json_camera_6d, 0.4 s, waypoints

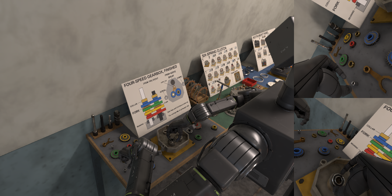R 128 199 1052, -15 91 38, -86 -31 40, 19, tips 13 18 104, 13 62 105, 5 38 52, -9 35 47, -18 35 43. L -84 286 925, -24 86 45, 49 51 -71, 9, tips 12 -24 105, 13 -54 105, 5 -37 62, -8 -34 56, -18 -33 50. Base. Camera 825, 3 -82 -57
{"right": {"position": [0.128, 0.199, 1.052], "rotation": [-0.484, 0.264, -0.834, -0.862, -0.310, 0.401], "gripper": 0.019, "thumb": [0.013, 0.018, 0.104], "index": [0.013, 0.062, 0.105], "middle": [0.005, 0.038, 0.052], "ring": [-0.009, 0.035, 0.047], "little": [-0.018, 0.035, 0.043]}, "left": {"position": [-0.084, 0.286, 0.925], "rotation": [0.838, -0.055, 0.543, 0.492, 0.508, -0.707], "gripper": 0.009, "thumb": [0.012, -0.024, 0.105], "index": [0.013, -0.054, 0.105], "middle": [0.005, -0.037, 0.062], "ring": [-0.008, -0.034, 0.056], "little": [-0.018, -0.033, 0.050]}, "base": [0.000, 0.000, 0.000]}

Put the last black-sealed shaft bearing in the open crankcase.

{"right": {"position": [0.184, 0.140, 1.086], "rotation": [-0.337, 0.310, -0.889, -0.935, -0.224, 0.276], "gripper": 0.026, "thumb": [0.013, 0.013, 0.104], "index": [0.013, 0.066, 0.105], "middle": [0.005, 0.037, 0.059], "ring": [-0.009, 0.034, 0.054], "little": [-0.017, 0.033, 0.047]}, "left": {"position": [-0.084, 0.286, 0.925], "rotation": [0.838, -0.055, 0.544, 0.492, 0.508, -0.707], "gripper": 0.008, "thumb": [0.012, -0.024, 0.104], "index": [0.013, -0.055, 0.105], "middle": [0.005, -0.037, 0.062], "ring": [-0.008, -0.034, 0.056], "little": [-0.018, -0.032, 0.050]}, "base": [0.000, 0.000, 0.000]}
